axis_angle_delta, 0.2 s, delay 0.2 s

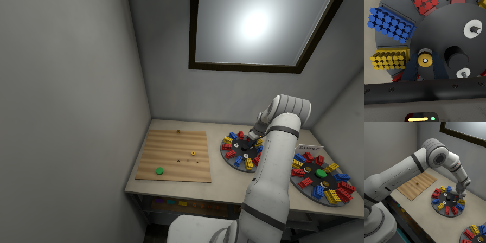R 645 -240 55, -1 0 -100, -55 84 1, 24. Base. Camera 7 158 807, 73 8 -67, 10 -99 0

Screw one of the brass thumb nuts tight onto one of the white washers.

position: 0.0 0.0 0.0; rotation: 0.00 0.00 -1.00 41.6; gripper: 3.4
